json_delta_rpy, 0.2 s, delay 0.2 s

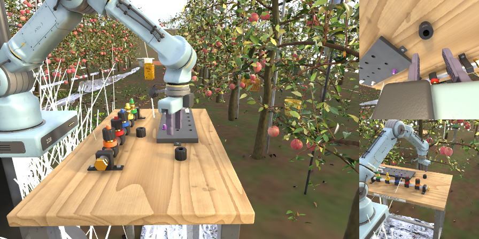R 640 -179 943, 0 0 -100, -42 -91 0, 43. Camera 638 -800 1155, 1 95 -30, 100 -1 0

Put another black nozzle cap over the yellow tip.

{"arm": {"position": {"x": 1.4, "y": -0.6, "z": -8.7}, "rotation": {"roll": -0.1, "pitch": -0.2, "yaw": 2.6}}}
